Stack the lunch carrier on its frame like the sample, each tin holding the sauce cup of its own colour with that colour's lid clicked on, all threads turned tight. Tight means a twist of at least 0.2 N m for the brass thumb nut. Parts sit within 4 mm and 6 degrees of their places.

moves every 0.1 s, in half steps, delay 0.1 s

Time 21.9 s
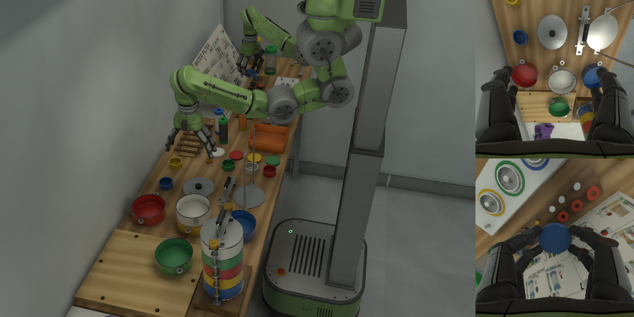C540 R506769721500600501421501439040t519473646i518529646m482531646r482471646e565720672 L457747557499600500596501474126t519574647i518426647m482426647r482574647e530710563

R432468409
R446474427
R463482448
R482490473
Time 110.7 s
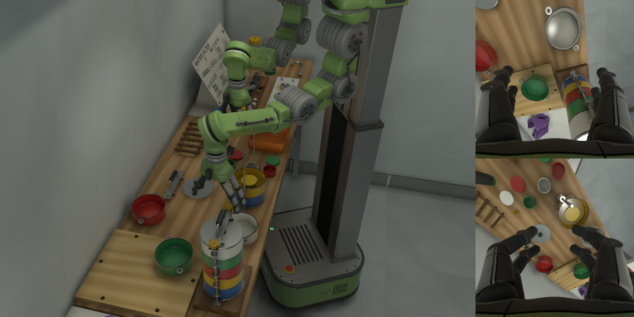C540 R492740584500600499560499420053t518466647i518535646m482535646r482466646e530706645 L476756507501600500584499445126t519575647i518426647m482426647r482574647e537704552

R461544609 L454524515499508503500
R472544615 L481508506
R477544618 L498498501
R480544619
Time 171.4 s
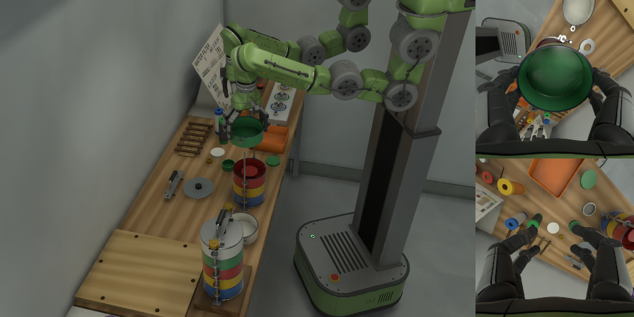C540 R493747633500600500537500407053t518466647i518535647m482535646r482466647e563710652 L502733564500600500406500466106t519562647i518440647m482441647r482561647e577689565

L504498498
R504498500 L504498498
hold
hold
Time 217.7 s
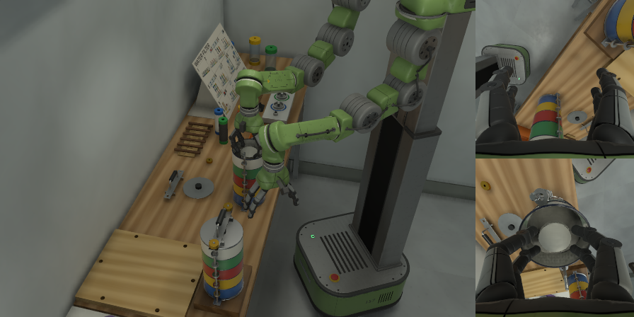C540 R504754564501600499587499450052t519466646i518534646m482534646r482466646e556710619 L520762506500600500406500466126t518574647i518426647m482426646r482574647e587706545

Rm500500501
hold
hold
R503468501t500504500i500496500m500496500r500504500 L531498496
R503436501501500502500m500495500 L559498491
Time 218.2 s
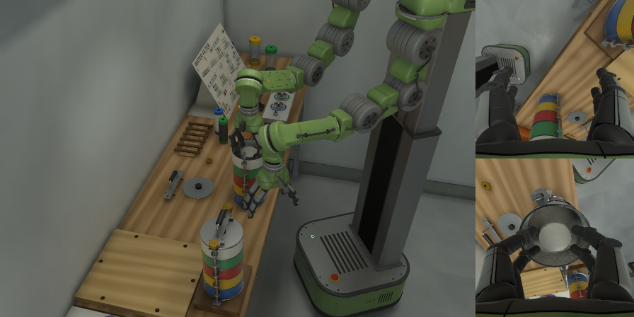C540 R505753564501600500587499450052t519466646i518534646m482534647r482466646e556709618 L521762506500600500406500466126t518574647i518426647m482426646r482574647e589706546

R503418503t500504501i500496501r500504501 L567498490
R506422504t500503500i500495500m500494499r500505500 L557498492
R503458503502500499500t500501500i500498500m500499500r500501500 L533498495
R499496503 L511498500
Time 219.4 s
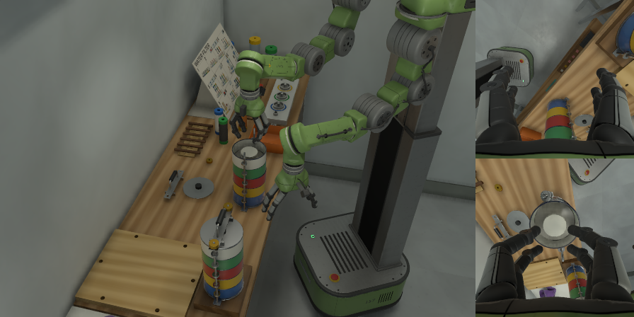C540 R505739564500600501587500450042t519471646i518528647m482529647r482471646e556699617 L534762504500600500406500466126t518574647i518426647m482426646r482574647e597707548

R499500503 L499500503
R499500503 L500500504
hold
hold
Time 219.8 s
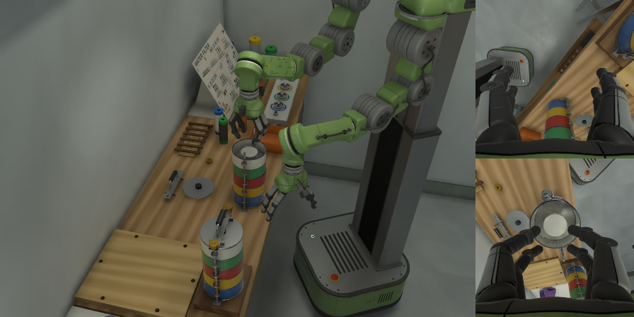C540 R504739564500600501587500450042t519471646i518528647m482529647r482471646e555699617 L533762504500600500406500466126t518574647i518426647m482426646r482574647e597707548

R503498503
hold
L501498502 B502499500
B509494500
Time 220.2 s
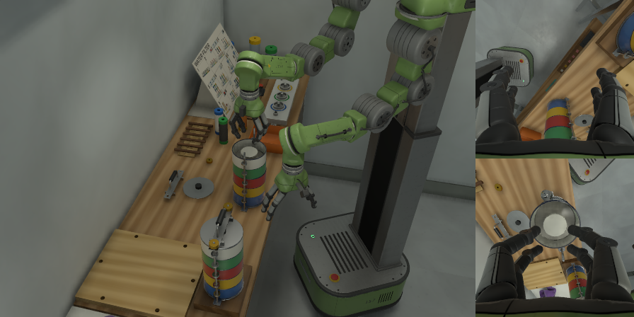C540 R504739564500600501587500450042t519471646i518528647m482529647r482471646e555699617 L533762504500600500406500466126t518574647i518426647m482426646r482574647e596707548

B520488500
B530483500
B538479499
B544475499
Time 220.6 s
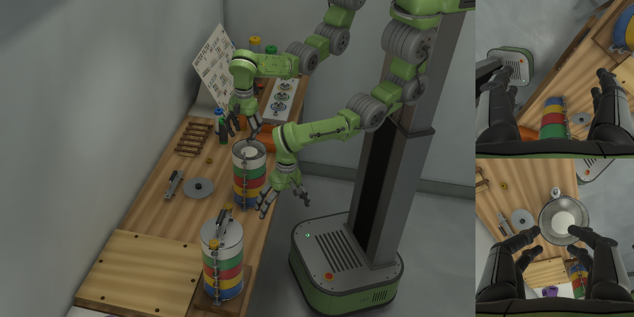C540 R495738567499600501587501450042t519471646i518529647m482529647r482471646e542699621 L524762507500600500406500466126t518574647i518426647m482426646r482574647e583707551

B547473500
B548472500
B545474500
B541476500
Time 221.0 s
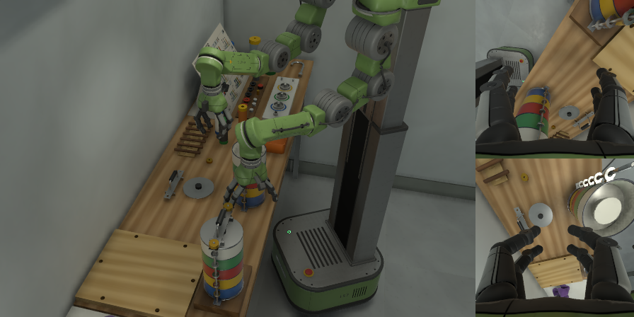C540 R470739573500600501587500450042t519471646i518529647m482529647r482471646e519699627 L499763513500600500406500466126t518574647i518426647m482426646r482574647e560707557

B535480499
B526485499
B517490500
hold
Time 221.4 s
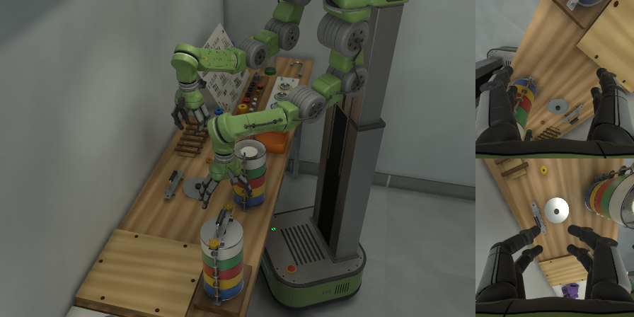C540 R454739578500600500587500450042t519471646i518529647m482529647r482471646e506699631 L483762518500600500406500466126t518574647i518426647m482426646r482574647e547707561

hold
hold
hold
hold
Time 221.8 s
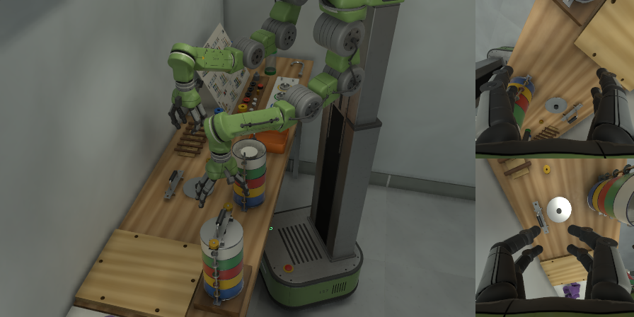C540 R455738577500600501587500450042t519471646i518529647m482529647r482471646e506699631 L484762517500600500406500466126t518574647i518426647m482426646r482574647e547707561

hold
hold
hold
hold
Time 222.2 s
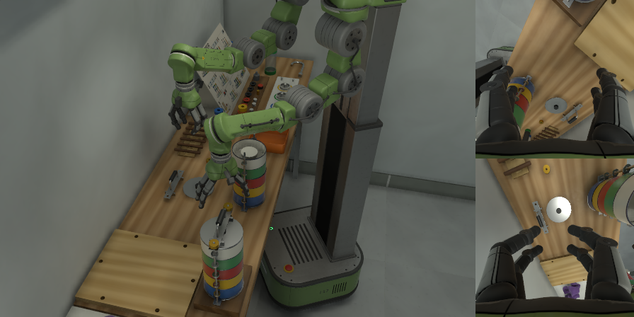C540 R454739578500600501587500450042t519471646i518529647m482529647r482471646e505699631 L482763518500600500406500466126t518574647i518426647m482426646r482574647e546707561

hold
hold
Re497498499 Le495512498
hold
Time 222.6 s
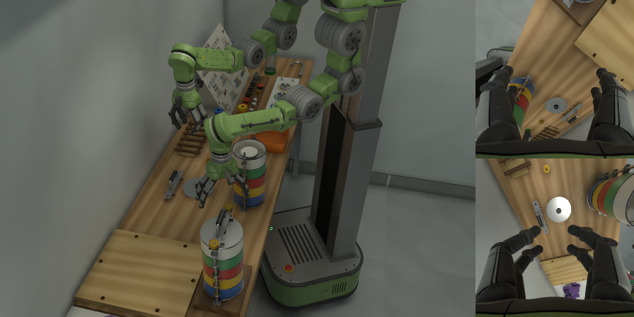C540 R455739577500600501587500450042t519471646i518529647m482529647r482471646e505699631 L483762517500600500406500466126t518574647i518426647m482426646r482574647e546708561

hold
R503518501500492500500 L526508496
R508544499500482500500 L560520488
R513570495500470500500 L589530480
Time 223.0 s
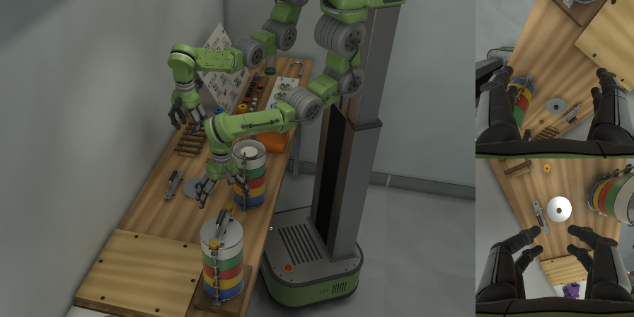C540 R454742577500600501589500454042t519471646i518529647m482529647r482471646e506701631 L487764516500600500406500466126t518574647i518426647m482426646r482574647e550710562

R516588491498462501500 L604534474
R515602489498456501500 L612538473
R513606490498454501500 L610538474
R513608490498454501500 L610540472
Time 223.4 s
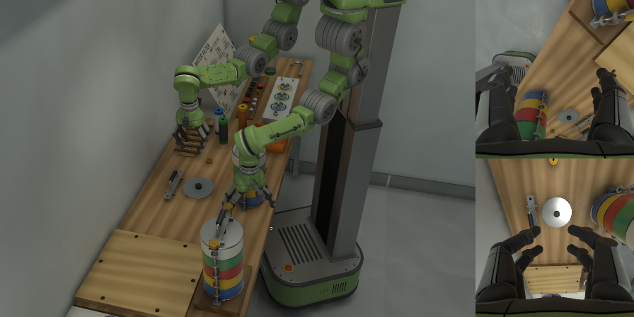C540 R457762575500600501598500481042t519471646i518529647m482529647r482471646e508711631 L509772510499600500406499466126t518574647i518426647m482426646r482574647e563714568

R513606490498456501500 L610540472
R511600491498458501500 L610540472
R511592491496462502500 L606538473
R510568494496470502500 L585530480
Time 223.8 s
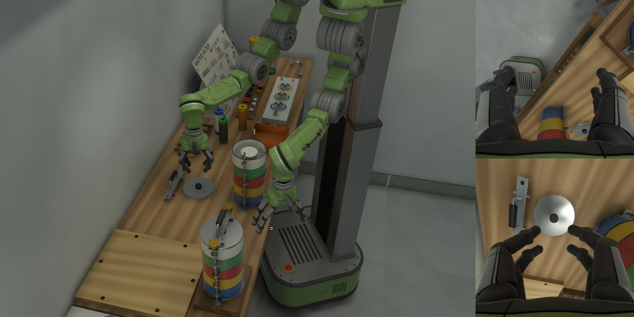C540 R459785572500600501599499514042t519471646i518529647m482529647r482471646e509716630 L533781504499600500406499466126t518574647i518426647m482426646r482574647e569717573

R507542497498480501500 L557518487
R504520498 L530508494
R501504502498498501500
hold
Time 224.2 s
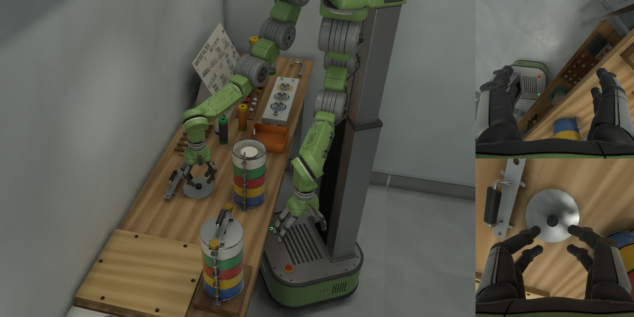C540 R460793571500600500597500526042t519471646i518529647m482529647r482471646e509716630 L543784501500600500406500466126t518574647i518426647m482426646r482574647e570718573

R502498504 L502498504
hold
hold
R503498501
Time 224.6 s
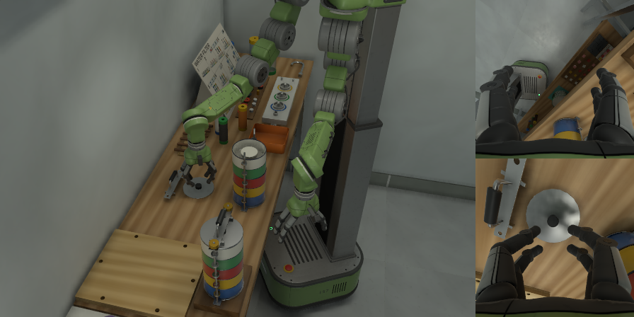C540 R460793571500600500597500526042t519471646i518529647m482529647r482471646e509716630 L543784501500600500406500466126t518574647i518426647m482426646r482574647e570718574

L503498501
hold
hold
hold
R499514503t500505500i500495500m500495500r500505500
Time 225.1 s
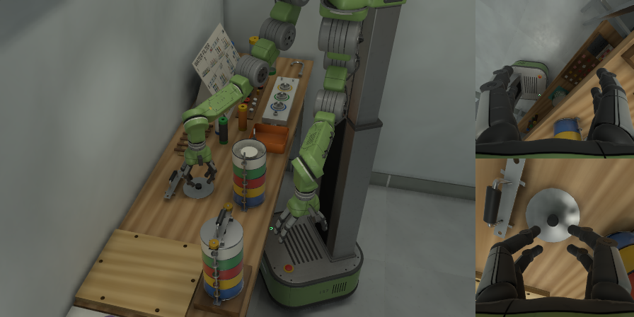C540 R460793571500600500597500526042t519471646i518529647m482529647r482471646e509716630 L543784501500600500406500466126t518574647i518426647m482426646r482574647e570717574

R497532503
R497538503t500505500i500495500m500495500 L501498502
R497534503t500505500i500495500m500495500r500505500
R499528503t500505500i500495500m500495500
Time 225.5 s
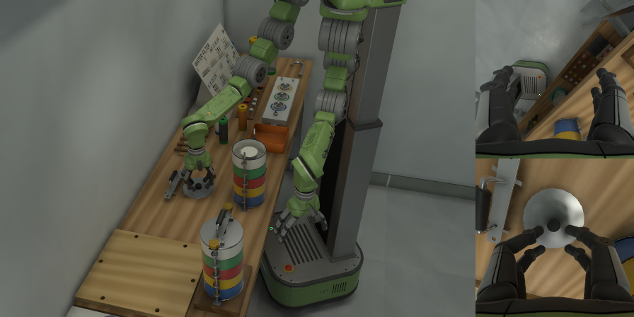C540 R460801571500600500597500526030t519477646i518523647m482523647r482476646e507715628 L543784501500600500406500466126t518574647i518426647m482426646r482574647e570717574

R502522504t500505500i500495500m500495500r500505500
R502512504t500505500i500495500m500495500r500505500
Rt500505500i500495500m500495500r500504500
Rt500499500i500499500m500495500r500505500
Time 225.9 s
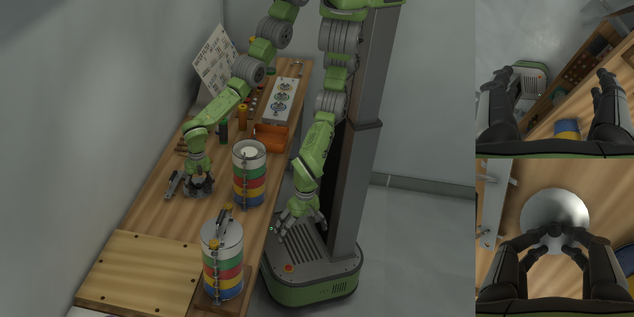C540 R459804571500600500597500526021t519482647i518519647m482517647r482482646e507715627 L543784501500600500406500466126t518574647i518426647m482426646r482574647e570717574

Rm500495500r500505500
Ri500500499m500495500r500505500
Rm500495500r500505500
Rm500495500r500505500
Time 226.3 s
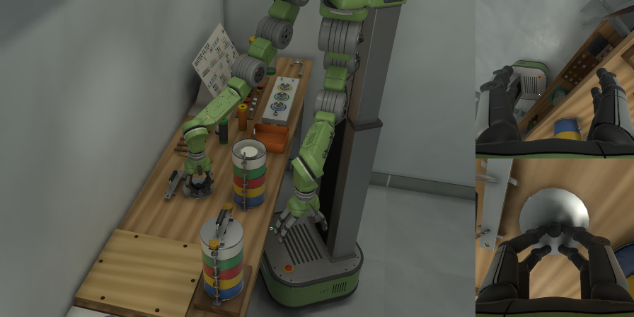C540 R459804571500600500597500526023t519480647i518519647m482511647r482487646e507715627 L543784501500600500406500466126t518574647i518426647m482426646r482574647e570717573

Rm500495500r500505500
Rm500495500r500505500
Rm500495500r500505500
Rt500503499i500497499m500497498r500503498
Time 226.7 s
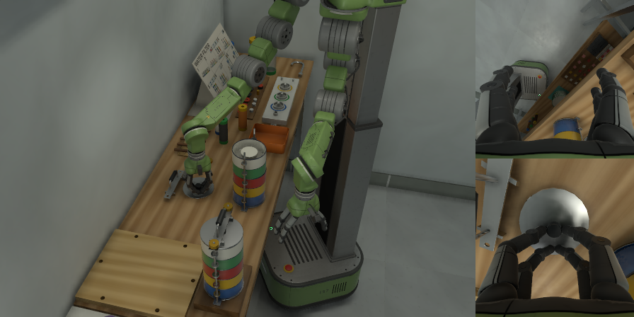C540 R459804571500600500597500526022t519480647i518519646m482506647r482493647e507715627 L543784501500600500406500466126t518574647i518426647m482426646r482574647e570717574

Rt500508498i500489497m500490495r500510495
Rt500513495i500482493m500483490r500516491
Rt500513495i500481493m500482490r500518491
R502492504t500514495m500481491r500518491
R501466502t500513495m500482491
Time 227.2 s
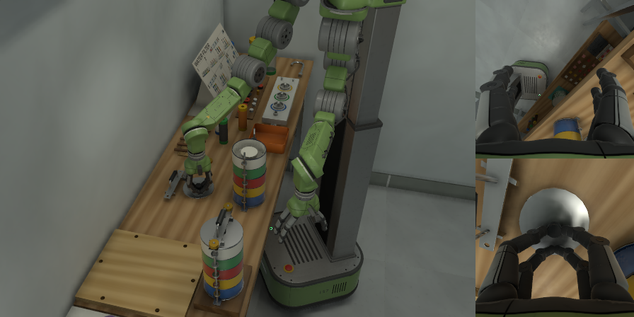C540 R460804572500600500597500526018t519483646i518517646m482505646r482494645e507715627 L543784501500600500406500466126t518574647i518426647m482426646r482574647e570717574

R501432502i500481492
R505400502500498500500
R511380500
R516372498502498499500
